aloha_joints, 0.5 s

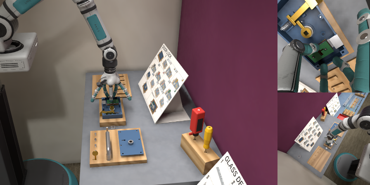R joints 3 46 111 -2 23 -88, 533 -26 898, -1 -2 -100, 4 100 -2, 40, tips 0 -29 147, 97 -32 142, 17 23 147, -16 22 146, -97 -32 141. Torso joints 826. Base. Camera 452 -1350 1713, 15 85 -51, 99 -16 2
[0.047, 0.809, 1.939, -0.043, 0.397, -1.537, 0.26, 0.000, -0.029, 0.147, 0.097, -0.032, 0.142, 0.017, 0.023, 0.147, -0.016, 0.022, 0.146, -0.097, -0.032, 0.141, 0.826, 0.000, 0.000, 0.000]

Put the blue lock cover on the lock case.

[0.048, 0.785, 1.945, -0.041, 0.417, -1.540, 0.26, 0.000, -0.029, 0.147, 0.112, -0.036, 0.130, 0.018, 0.023, 0.147, -0.016, 0.023, 0.147, -0.111, -0.036, 0.131, 0.826, 0.000, 0.000, 0.000]
